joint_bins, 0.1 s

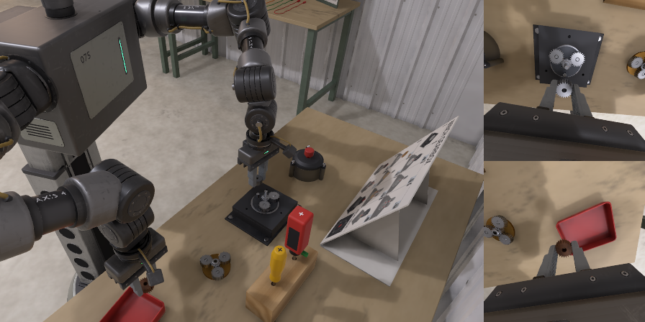R joints 105 58 -123 133 -70 -7 4, 372 -363 937, 0 0 -100, -39 -92 0, 28. L joints 99 -4 -110 80 -71 13 -36, 530 -5 960, 0 0 -100, -50 -87 0, 28. Torso joints 776. Base. Camera 662 -694 1616, -19 74 -65, 97 26 2

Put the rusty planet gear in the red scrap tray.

128 135 127 129 126 125 122 0 128 128 128 128 128 128 128 0 128 128 128 128
